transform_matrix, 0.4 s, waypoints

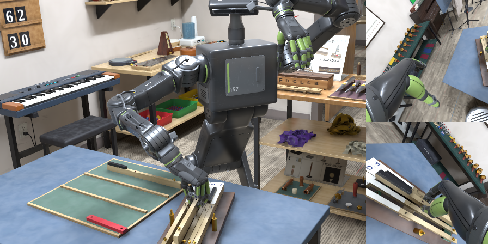R 524 -360 892, 1 -1 -100, 54 84 -1, 8, tips 15 34 125, 21 56 126, 4 56 125, -10 40 66, -22 39 59. L 427 -4 1251, 0 0 -100, -100 0 0, 96, tips 15 12 123, 21 -106 124, 4 -106 125, -13 -107 122, -28 -104 102. Base. Camera 1712 -742 1556, -91 27 -32, 30 95 -5
right matrix: -0.843 0.537 0.010 0.524 0.537 0.843 -0.013 -0.360 -0.015 -0.006 -1.000 0.892; gripper: 0.008; thumb: 0.015 0.034 0.125; index: 0.021 0.056 0.126; middle: 0.004 0.056 0.125; ring: -0.010 0.040 0.066; little: -0.022 0.039 0.059
left matrix: 0.001 -1.000 -0.002 0.427 -1.000 -0.001 0.001 -0.004 -0.001 0.002 -1.000 1.251; gripper: 0.096; thumb: 0.015 0.012 0.123; index: 0.021 -0.106 0.124; middle: 0.004 -0.106 0.125; ring: -0.013 -0.107 0.122; little: -0.028 -0.104 0.102
base: 0.000 0.000 0.000

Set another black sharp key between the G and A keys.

right matrix: -0.843 0.538 0.010 0.523 0.538 0.843 0.004 -0.360 -0.007 0.009 -1.000 0.888; gripper: 0.000; thumb: 0.016 0.048 0.120; index: 0.020 0.049 0.123; middle: 0.004 0.051 0.122; little: -0.022 0.039 0.060
left matrix: 0.001 -1.000 -0.001 0.427 -1.000 -0.001 0.001 -0.004 -0.001 0.001 -1.000 1.251
